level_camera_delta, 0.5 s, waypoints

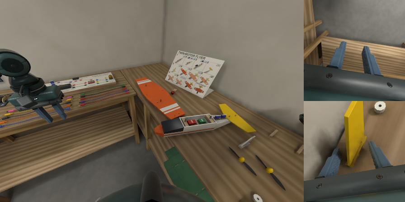R 800 470 222, 62 71 -34, -48 0 -88, 58. L -367 296 276, 0 100 1, -92 1 -40, 34. Base. Head 0 38. Camera 494, 0 62 79, 100 0 0

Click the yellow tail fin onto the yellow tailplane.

R500510501500500500463 L500500500 B500500500
